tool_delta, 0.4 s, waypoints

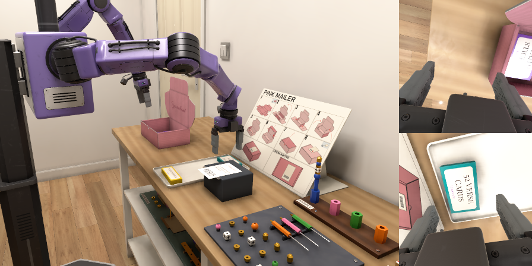R 105 410 1119, -1 100 0, -90 -1 -44, 92. L -276 332 1579, 15 99 8, 47 0 -88, 94. Base. Camera 474, 0 30 95, 100 0 0

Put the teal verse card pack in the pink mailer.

R513495508501500504500 L500500500 B500500500
